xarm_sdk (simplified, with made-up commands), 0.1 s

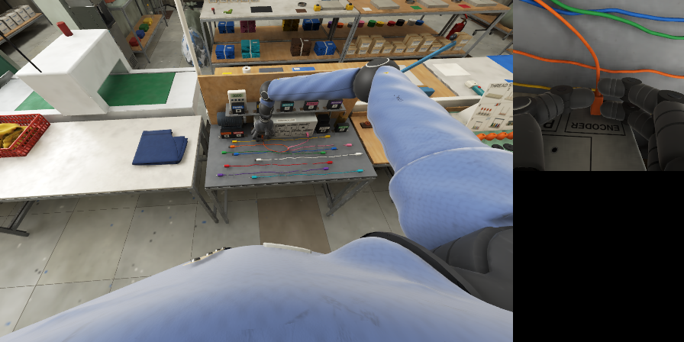R 882 -94 32, 9 5 -99, -7 100 4, 4, tips 0 -16 159, 15 8 159, -15 13 159. Base. Camera 124 -9 878, 52 -3 -85, -6 -100 0
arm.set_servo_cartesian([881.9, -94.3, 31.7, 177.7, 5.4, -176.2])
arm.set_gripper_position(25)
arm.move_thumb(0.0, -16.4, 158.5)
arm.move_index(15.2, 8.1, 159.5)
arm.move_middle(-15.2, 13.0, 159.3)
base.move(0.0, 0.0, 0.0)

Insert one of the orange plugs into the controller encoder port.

arm.set_servo_cartesian([890.3, -94.7, 31.5, 177.8, 5.6, -176.4])
arm.set_gripper_position(0)
arm.move_thumb(0.0, 5.6, 143.5)
arm.move_index(15.2, -9.7, 148.7)
arm.move_middle(-15.2, -4.9, 149.2)
base.move(0.1, 0.0, 0.0)
